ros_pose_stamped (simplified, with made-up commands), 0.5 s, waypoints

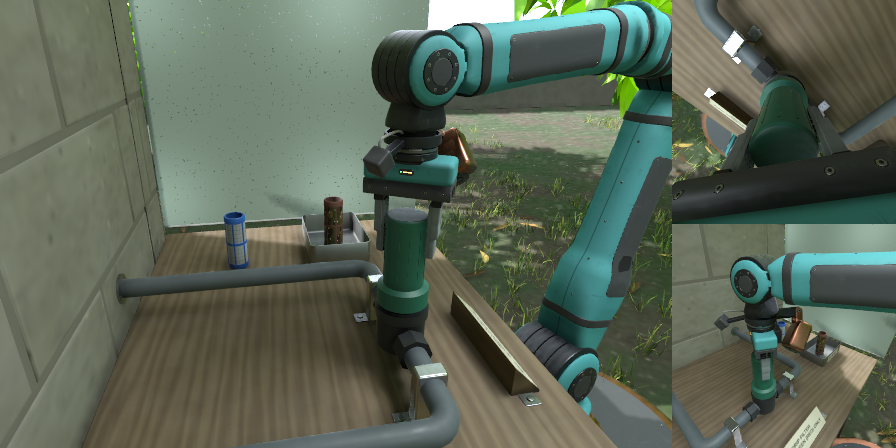R 431 40 193, 0 0 -100, 74 -68 0, 56. Camera 718 520 452, -33 -86 -38, -93 36 0
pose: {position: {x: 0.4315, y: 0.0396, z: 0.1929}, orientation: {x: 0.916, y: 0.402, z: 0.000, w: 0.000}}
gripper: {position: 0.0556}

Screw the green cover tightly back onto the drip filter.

pose: {position: {x: 0.4317, y: 0.0400, z: 0.1929}, orientation: {x: 0.916, y: 0.401, z: -0.001, w: 0.000}}
gripper: {position: 0.0696}
